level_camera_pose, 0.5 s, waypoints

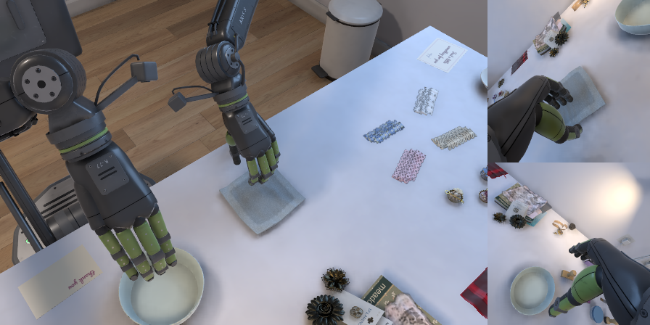R -137 505 288, 0 100 0, 61 0 -79, 96, tips 15 -12 123, 21 106 124, 4 106 125, -13 107 122, -28 104 102. L 0 693 532, 1 100 0, -58 0 82, 45, tips 15 -16 125, 21 -75 125, 4 -77 125, -12 -76 122, -28 -77 109. Camera 1484, 0 78 62, 100 1 0
R466626322500600500561500421096t500500500i500500500m500500500r500500500l500500500 L500673383501600500442500582045t500500500i500500500m500500500r500500500l500500500

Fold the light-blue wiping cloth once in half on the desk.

L500675383501600500442500582024t500486498i500511499m500509499r500508500l500507500
